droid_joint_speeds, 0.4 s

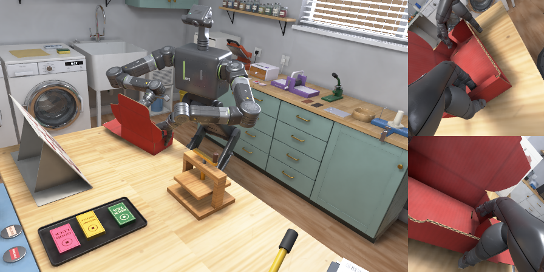R joints 71 34 -86 128 18 -102 94, 444 -94 836, 21 -4 -98, 97 -14 21, 96, tips 15 -9 124, 21 103 125, 6 101 126, -13 106 121, -28 102 104. L joints 72 41 -72 93 101 -65 -50, 475 101 823, 0 -4 -100, 4 100 -4, 2, tips 16 -31 124, 18 -49 121, 6 -47 62, -10 -43 56, -22 -42 51. Torso joints 231. Base. Camera 1471 888 1522, -77 -44 -46, -53 84 10

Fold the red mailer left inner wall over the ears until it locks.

[0.00, 0.00, 0.00, 0.00, 0.00, 0.00, 0.00, 0.00, 0.000, 0.000, 0.000, 0.000, 0.000, 0.000, -0.007, 0.005, -0.001, 0.002, -0.007, 0.001, 0.000, 0.000, 0.000, -0.03, 0.00, 0.00, -0.01, -0.01, 0.02, -0.03, 1.00, -0.005, 0.018, 0.013, -0.003, -0.014, 0.011, 0.000, 0.000, 0.000, 0.000, 0.000, 0.000, 0.000, 0.000, 0.000, 0.000, 0.000, 0.000, 0.000]
